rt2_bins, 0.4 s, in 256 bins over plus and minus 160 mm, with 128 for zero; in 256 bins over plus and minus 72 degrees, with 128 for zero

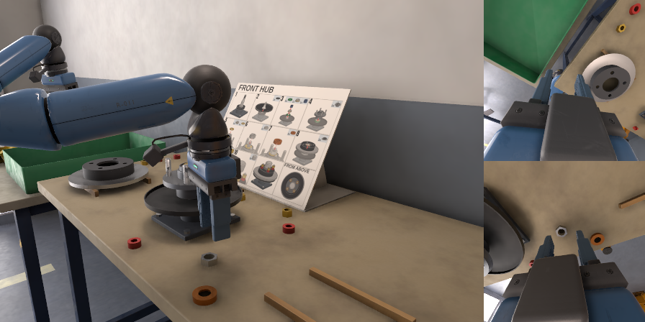R 455 -374 72, 2 0 -100, -25 -97 -1, 47. L 461 395 186, 14 7 -99, 42 -91 0, 46. Base. Camera 118 -850 341, 62 74 -26, 76 -65 -2

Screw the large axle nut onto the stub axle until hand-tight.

0 126 132 105 129 130 131 127 128 128 128 128 128 128 131 128 128 128
